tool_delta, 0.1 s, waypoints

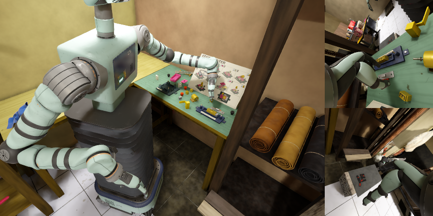R -110 659 308, 0 100 0, 95 0 -30, 81, tips 13 -10 103, 18 89 104, 3 90 105. L 308 650 887, 20 98 -7, 19 3 98, 29, tips 13 -11 104, 13 -67 105, 5 -37 62. Base. Camera 725, 0 64 77, 100 0 0

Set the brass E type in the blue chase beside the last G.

R500499500500500500500 L492541505493513468501t500500500i500501500m500500499 B500500500
